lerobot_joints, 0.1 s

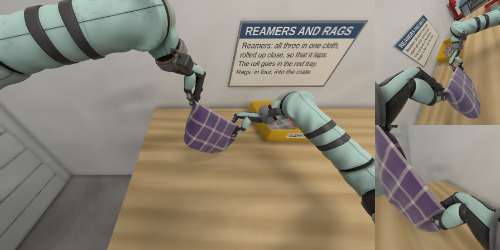R joints 55 55 -22 95 121 -87 46, 535 -161 147, -34 51 -79, 86 51 -4, 0, tips 11 38 102, 19 43 105, 3 44 105. L joints 118 51 -71 98 117 -80 61, 496 -18 309, 0 -4 -100, -75 66 -2, 0, tips 12 -31 105, 19 -41 105, 3 -43 102. Torso joints 208. Base. Head 0 30. Camera 174 -1 490, 77 0 -64, 0 -100 0
{"right_j1.pos": 54.8, "right_j2.pos": 54.5, "right_j3.pos": -21.9, "right_j4.pos": 95.1, "right_j5.pos": 120.9, "right_j6.pos": -86.8, "right_j7.pos": 46.0, "right_grip.pos": 0, "right_thumb_x.pos": 11.0, "right_thumb_y.pos": 37.7, "right_thumb_z.pos": 102.5, "right_index_x.pos": 19.2, "right_index_y.pos": 43.3, "right_index_z.pos": 105.3, "right_middle_x.pos": 2.9, "right_middle_y.pos": 44.4, "right_middle_z.pos": 105.1, "left_j1.pos": 118.4, "left_j2.pos": 50.7, "left_j3.pos": -70.9, "left_j4.pos": 98.0, "left_j5.pos": 117.3, "left_j6.pos": -79.7, "left_j7.pos": 61.2, "left_grip.pos": 0, "left_thumb_x.pos": 11.7, "left_thumb_y.pos": -31.1, "left_thumb_z.pos": 104.7, "left_index_x.pos": 18.8, "left_index_y.pos": -41.2, "left_index_z.pos": 105.3, "left_middle_x.pos": 3.3, "left_middle_y.pos": -43.5, "left_middle_z.pos": 102.5, "t1.pos": 208.1, "forward.pos": 0.0, "left.pos": 0.0, "turn_left.pos": 0.0, "pan.pos": 0.0, "tilt.pos": 29.9}

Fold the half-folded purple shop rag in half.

{"right_j1.pos": 54.4, "right_j2.pos": 57.1, "right_j3.pos": -22.1, "right_j4.pos": 99.2, "right_j5.pos": 118.4, "right_j6.pos": -86.3, "right_j7.pos": 49.0, "right_grip.pos": 0, "right_thumb_x.pos": 15.8, "right_thumb_y.pos": 59.3, "right_thumb_z.pos": 91.0, "right_index_x.pos": 15.5, "right_index_y.pos": 25.6, "right_index_z.pos": 96.1, "right_middle_x.pos": 4.0, "right_middle_y.pos": 34.6, "right_middle_z.pos": 100.1, "left_j1.pos": 120.4, "left_j2.pos": 52.9, "left_j3.pos": -74.1, "left_j4.pos": 103.9, "left_j5.pos": 114.6, "left_j6.pos": -80.1, "left_j7.pos": 72.6, "left_grip.pos": 0, "left_thumb_x.pos": 16.7, "left_thumb_y.pos": -59.7, "left_thumb_z.pos": 90.5, "left_index_x.pos": 14.3, "left_index_y.pos": -20.5, "left_index_z.pos": 94.3, "left_middle_x.pos": 3.7, "left_middle_y.pos": -39.5, "left_middle_z.pos": 100.5, "t1.pos": 208.1, "forward.pos": 0.2, "left.pos": 0.2, "turn_left.pos": 0.0, "pan.pos": 0.0, "tilt.pos": 29.8}
